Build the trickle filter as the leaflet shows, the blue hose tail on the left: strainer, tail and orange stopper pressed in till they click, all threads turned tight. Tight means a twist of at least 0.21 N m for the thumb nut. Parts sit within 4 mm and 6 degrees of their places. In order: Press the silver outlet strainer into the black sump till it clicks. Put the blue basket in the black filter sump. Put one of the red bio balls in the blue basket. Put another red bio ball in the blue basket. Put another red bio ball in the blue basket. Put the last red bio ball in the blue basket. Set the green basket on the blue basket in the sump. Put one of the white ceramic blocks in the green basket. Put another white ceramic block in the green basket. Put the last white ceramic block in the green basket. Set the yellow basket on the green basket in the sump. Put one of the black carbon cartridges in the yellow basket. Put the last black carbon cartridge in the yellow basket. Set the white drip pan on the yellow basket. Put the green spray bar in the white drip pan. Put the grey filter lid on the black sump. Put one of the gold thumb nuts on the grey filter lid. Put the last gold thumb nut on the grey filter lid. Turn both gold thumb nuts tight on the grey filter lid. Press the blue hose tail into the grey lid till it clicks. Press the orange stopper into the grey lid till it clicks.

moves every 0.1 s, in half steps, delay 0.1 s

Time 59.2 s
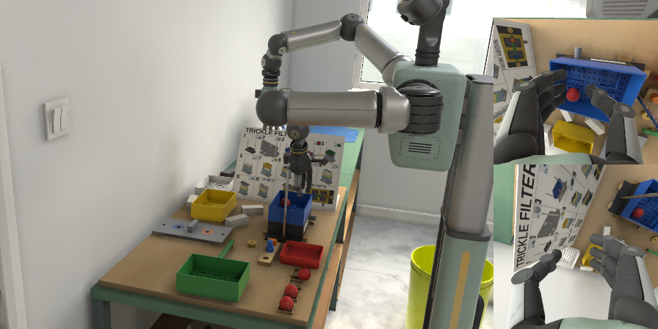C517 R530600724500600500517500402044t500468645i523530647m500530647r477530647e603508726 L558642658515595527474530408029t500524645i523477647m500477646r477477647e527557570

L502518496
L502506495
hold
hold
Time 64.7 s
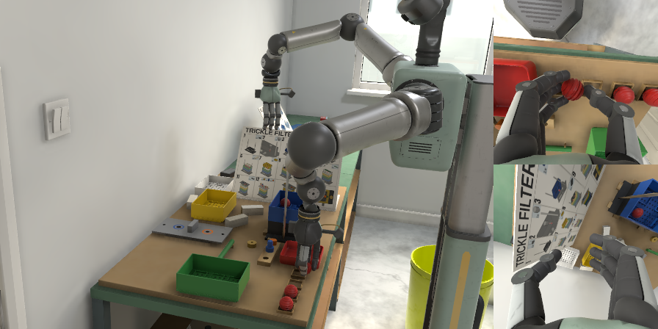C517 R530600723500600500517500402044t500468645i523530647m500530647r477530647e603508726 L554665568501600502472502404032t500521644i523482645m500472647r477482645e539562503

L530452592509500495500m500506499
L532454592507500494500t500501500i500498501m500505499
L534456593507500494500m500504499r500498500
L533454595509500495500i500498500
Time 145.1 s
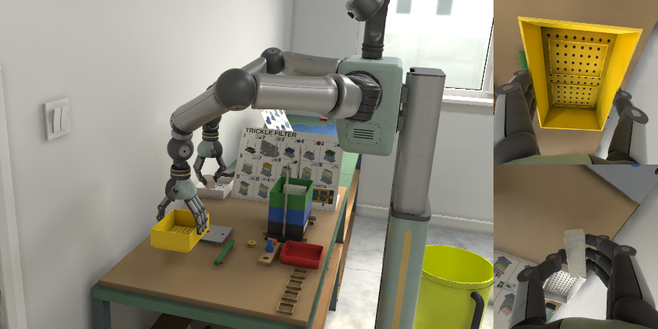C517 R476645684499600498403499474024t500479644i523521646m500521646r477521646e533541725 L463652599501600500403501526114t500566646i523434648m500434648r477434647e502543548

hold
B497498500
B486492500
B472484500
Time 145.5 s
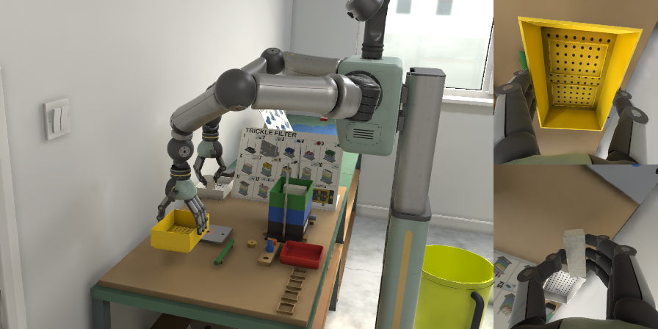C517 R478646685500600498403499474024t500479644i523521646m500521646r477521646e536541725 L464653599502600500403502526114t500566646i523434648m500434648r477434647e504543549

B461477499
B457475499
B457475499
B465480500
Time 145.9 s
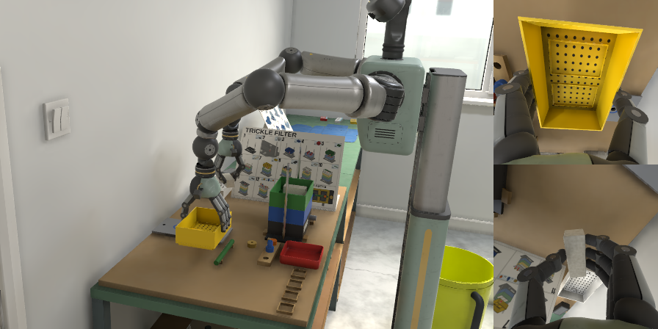C517 R500645690499600498403498474024t500479644i523521646m500521646r477521646e556541731 L486651605501600500403501526114t500566646i523434648m500434648r477434647e524542554

B478487500
hold
hold
hold
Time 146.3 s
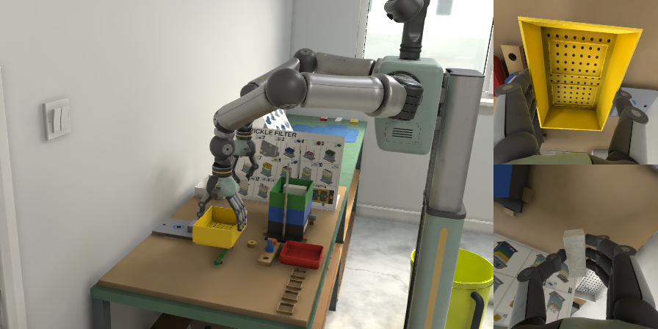C517 R506645692499600498403498474024t500479644i523521646m500521646r477521646e562542731 L492652606501600499403501526114t500566646i523434648m500434648r477434647e530543556

hold
hold
hold
hold
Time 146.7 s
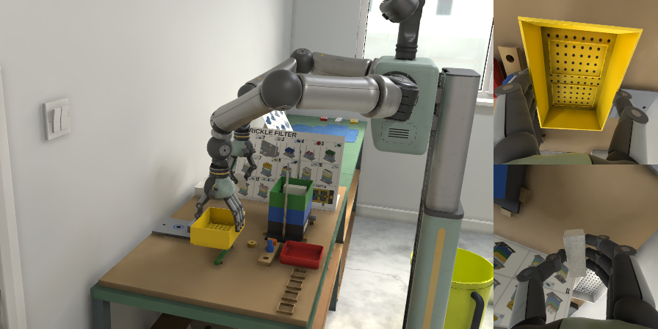C517 R505645692499600498403499474024t500479644i523521646m500521646r477521646e562541732 L491652606501600500403501526114t500566646i523434648m500434648r477434647e530543555

hold
hold
hold
R507484499500496500500
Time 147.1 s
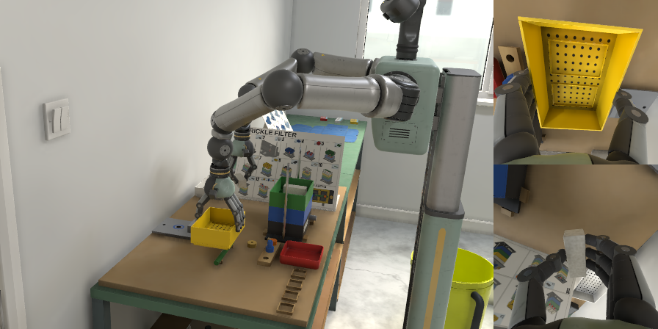C517 R505646691499600498403499474024t500479644i523521646m500521646r477521646e562541732 L491652606502600500403502526114t500566646i523434648m500434648r477434647e530543556

R515470496499490502500
R530458480499480502500
R547452466500472500500
R559452456500468500500
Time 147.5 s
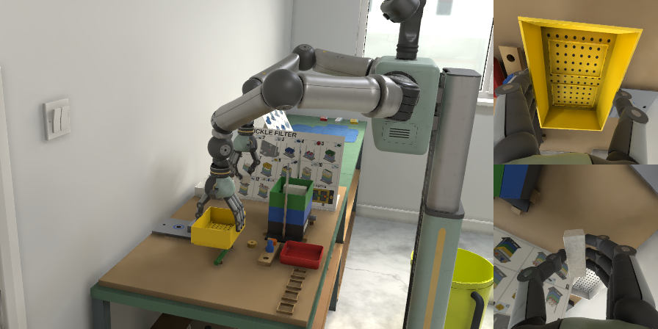C517 R510638687499600498408498461024t500479644i523521646m500521646r477521646e564535734 L491652606501600500403501526114t500566646i523434648m500434648r477434647e530543556

R565456452500466500500e509462500
R565458452500466500500e508464497
R567458451498466499500e507466494
R567460451498466499500
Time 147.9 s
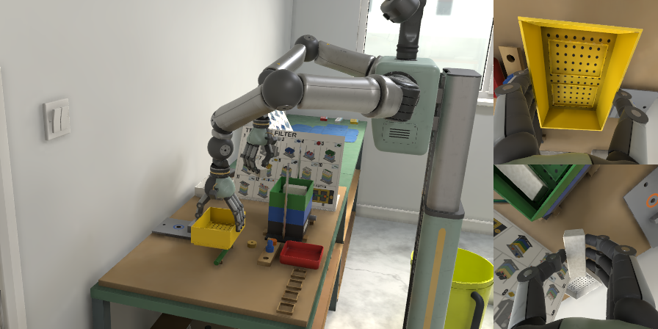C517 R524629676499600497421497439024t500479644i523521646m500521646r477521646e566527734 L491652606501600500403501526114t500566646i523434648m500434648r477434647e530543556

R567460451500466500500
R565460450500466500500
R565462452500468500500
R562470453500468500500e502474479
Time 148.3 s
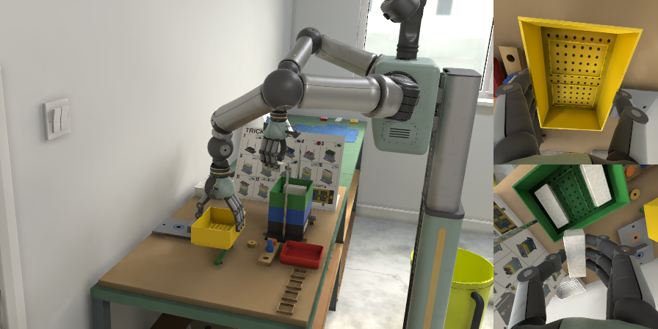C517 R536621667499600497436497423024t500479644i523521646m500521646r477521646e567522732 L491652606501600500403501526114t500566646i523434648m500434648r477434647e530543556

R559480456497466501500e500480474
R553500460497466501500
R543522466500468500500
R530554476500472500500
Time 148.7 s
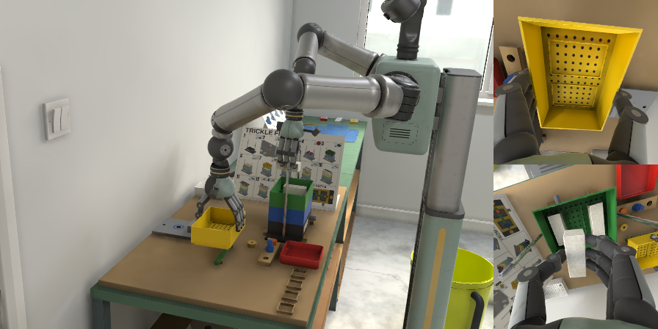C517 R549621656499600496461496408024t500479644i523521646m500521646r477521646e566519725 L491652606501600500403501526114t500566646i523434648m500434648r477434647e530543556

R516574483500478500500
R508566492498486499500
R504544500
R505518502
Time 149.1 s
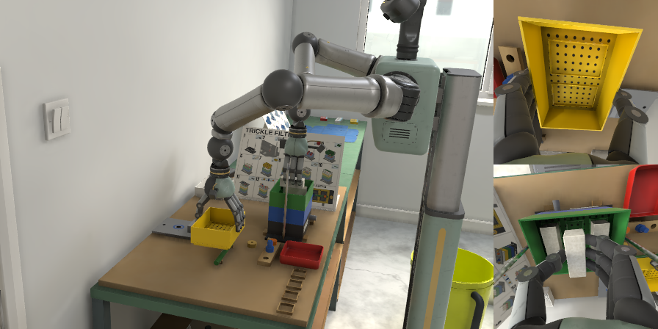C517 R551633654500600496471496404024t500479644i523521646m500521646r477521646e562526722 L491652606501600500403501526114t500566646i523434648m500434648r477434647e530543556

hold
hold
hold
R503506499497500503500e501498503
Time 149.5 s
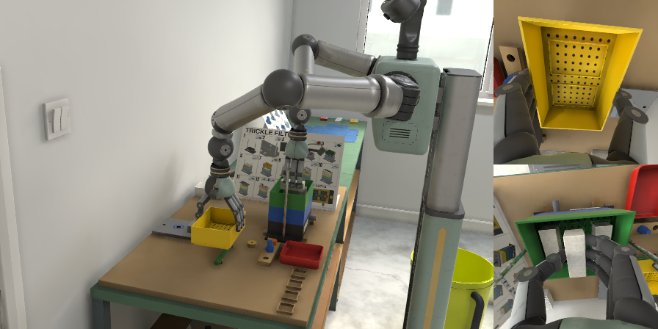C517 R551635654499600496471496404024t500479644i523521646m500521646r477521646e562528722 L491652606501600500403501526114t500566646i523434648m500434648r477434647e530543556

R503514497494502504500e499508506
R504522500
R504528502497500501500
R504526502
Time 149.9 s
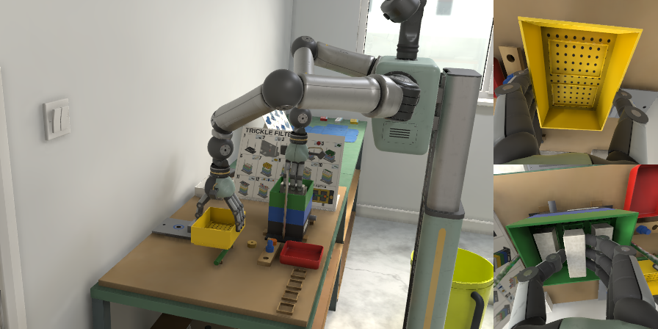C517 R551640653498600493470493405024t500479644i523521646m500521646r477521646e561531723 L491652606501600500403501526114t500566646i523434648m500434648r477434647e530543556

R502518501
R502510501499500502500
R504502502
Rt500522491i500485495
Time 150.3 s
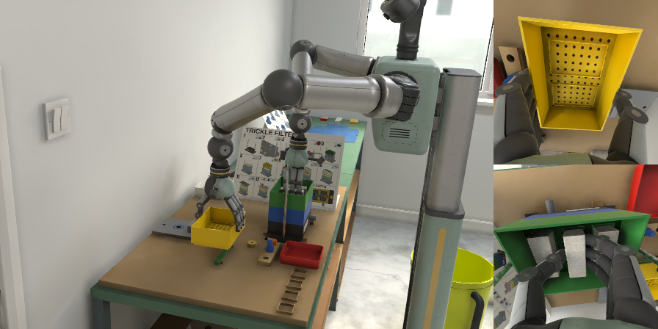C517 R551643653497600493471492405024t500479644i523521646m500521646r477521646e560533723 L491652606501600500403501526114t500566646i523434648m500434648r477434647e530543556

hold
Rt500517494i500489496m500489496r500489496
Rt500506498i500496499m500496499r500496499
Rt500500499i500501500m500501500r500501500
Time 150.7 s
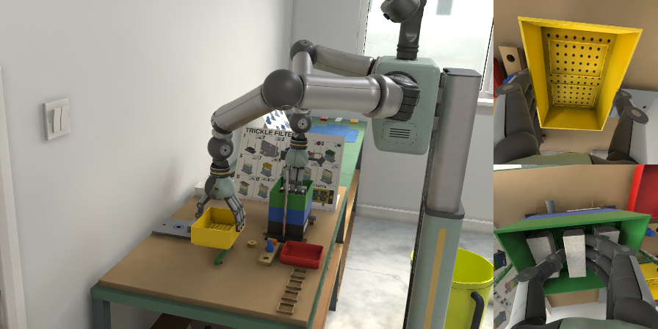C517 R551643653497600492471492405025t500478644i523520646m500521646r477521646e561533723 L491652606501600500403501526114t500566646i523434648m500434648r477434647e530543556

Rt500500499
Rt500500499i500501500m500501500r500501500
Rt500499500i500501500m500501500r500501500
Rt500498500i500502500m500502500r500502500
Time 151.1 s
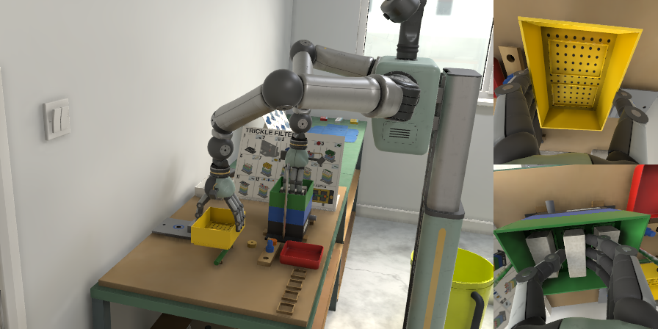C517 R551642653497600493471492405028t500477644i523522647m500523647r477523647e560533723 L491652606501600500403501526114t500566646i523434648m500434648r477434647e530543556

hold
R502496501
R502484501
R504472502t500498501
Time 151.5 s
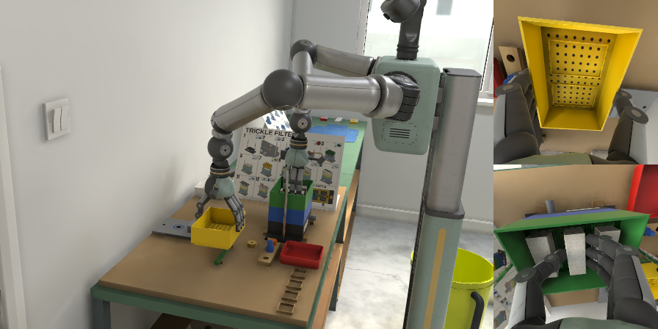C517 R551642653497600493471492405031t500476644i523524647m500524647r477524647e561533723 L491652606501600500403501526114t500566646i523434648m500434648r477434647e530543556

R504466502
R504466502i500501500m500501500
R502478501t500499501
Rr500501500
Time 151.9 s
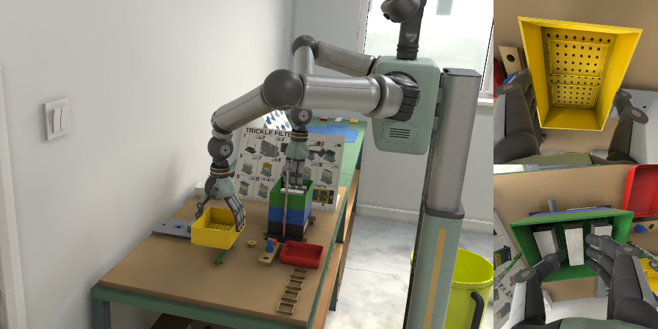C517 R551635653497600492471492405033t500474645i523525647m500525647r477524647e562529724 L491652606501600500403501526114t500566646i523434648m500434648r477434647e530543556

R502498501
hold
R502496501t500498500i500501500m500501500r500501500 L504494502
R501482503500494500500t500495500i500505500m500505500r500505500 L508482506
R498464505502488501500t500491500i500508500m500508500r500508500 L514466513t500458501m500526504r500526504
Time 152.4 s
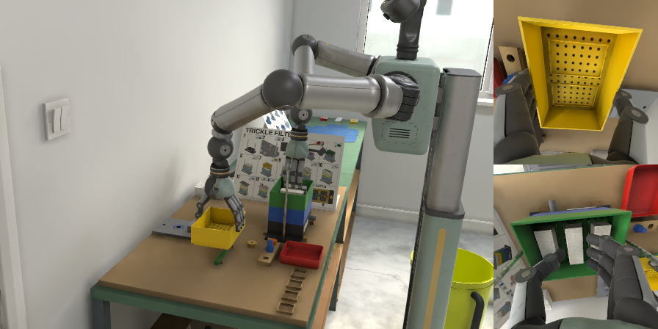C517 R551635653497600492471492405035t500473645i523525647m500525647r477525647e562528724 L491652606501600500403501526114t500566646i523434648m500434648r477434647e530542555

R496436509502478501500t500489500i500511500m500511500r500511500e519448506 L528442525
R494414513502470501500t500488500i500511500m500511500r500511500 L541424535
R495406522501466503500 L548412545
R497416531504464502500 L550412546
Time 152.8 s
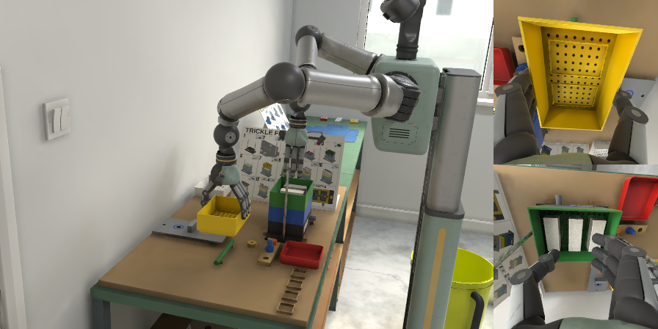C517 R549622655498600493486493401054t500464645i523535647m500535647r477535647e566518726 L496641611501600500403501526114t500566646i523434648m500434648r477434648e531537554

R502428545504464502500 L551412548
R508446556502466501500 L549416548501502498500e507444518
R514460574502464501500i500501500e547468558 L549414548e512432527
R522474586503464499500e551476564 L551412548e515424531
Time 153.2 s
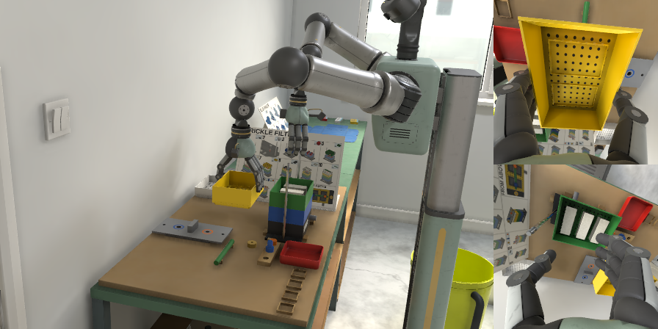C517 R549606664497600494513494401063t500459645i523539647m500539647r477539647e575508735 L506623620501600500404501526114t500566646i523434648m500434648r477434648e533527556

R526484596503464499500 L553412549e519426532
R528492602504466502500 L551414548e524426535
R529496604504464502500 L554416547500502500500e526430535
R530496602502464501500 L559422550e522442534
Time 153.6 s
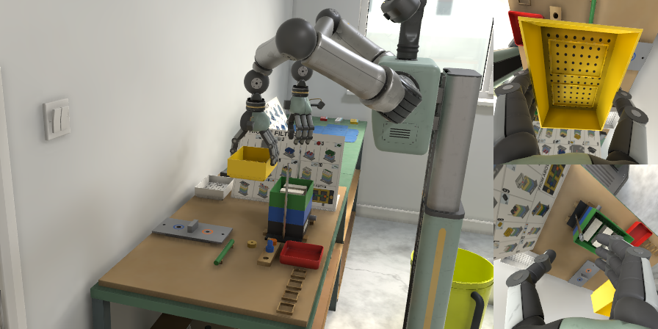C517 R554603684498600495539496408063t500459645i523540647m500539647r477539647e587505751 L517604630501600500404501527114t500566646i523434648m500434648r477434648e537511563

R530496602503464499500 L568436554e517456536
R530496602503466499500 L576452557
R528496602502464501500 L584470558
R528496602504464502500 L587492555
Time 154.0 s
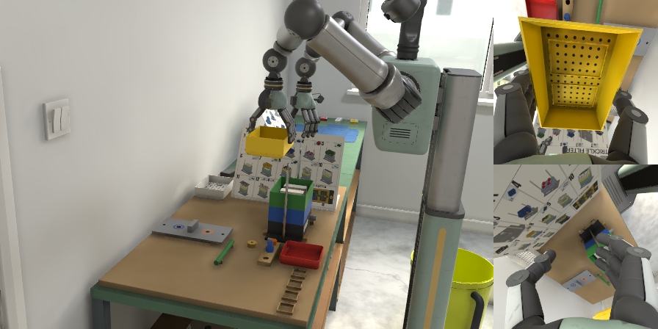C517 R560602710499600496564498424063t500459645i523540647m500539647r477539647e608508770 L533590643500600499404500527114t500566646i523434648m500434648r477434648e542499573

R528496602504464500500e576520546 L584524552
R528494602504464500500e574520536 L570552544503502499500
R526494601504464500500e571528533 L545576526
R524494600503464499500e568534530 L522596510e467546545
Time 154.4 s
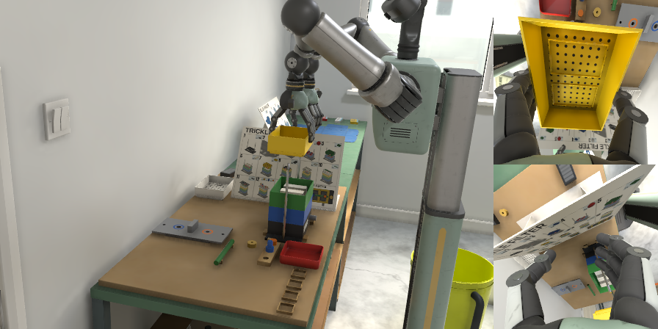C517 R566601733499600497583499444063t500459645i523540647m500539647r477539647e626514780 L549597654500600500404500528114t500566646i523434648m500434648r477434648e538502585

R524494595503466499500e561534525 L508602501500500500500e462562538
R524496591504468500500e554526517 L503594497
R520496570504474500500e538512508 L502572496
R511494544503482499500e521498502 L502544496
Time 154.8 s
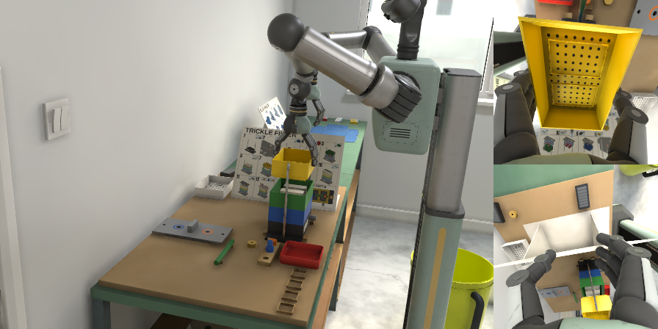C517 R571601752500600498593499464063t500459645i523540647m500539647r477539647e637520784 L551616655500600499404500528114t500566646i523434648m500434648r477434648e532512591

R506494520e507492499 L502520495
hold
R502498496502500501500 L502498496
hold
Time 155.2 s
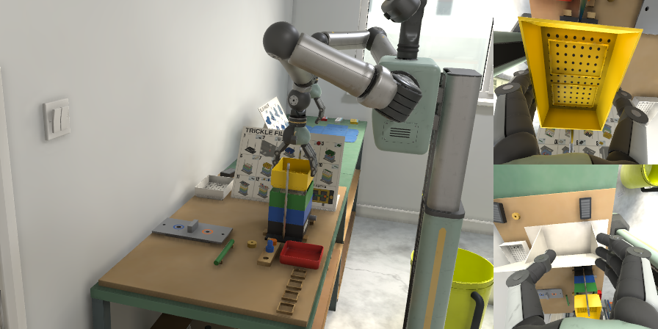C517 R572600758500600499596499471063t500459645i523540647m500539647r477539647e641520784 L551623655500600500404500528114t500566646i523434648m500434648r477434648e530516593

R501498498
hold
hold
R501496494 L500498496
